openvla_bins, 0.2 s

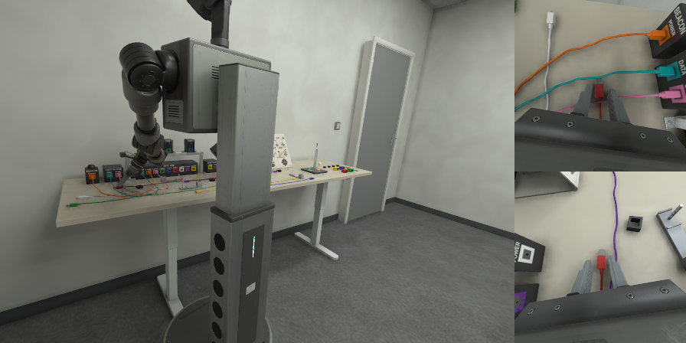R -167 4 1647, 38 67 63, 72 21 -66, 29. L -708 61 1265, -63 77 -6, -38 -24 89, 29. Base. Camera 429, 6 -97 -23

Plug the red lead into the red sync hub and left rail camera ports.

127 133 130 128 128 128 66 128 133 130 128 128 128 67 128 128 128
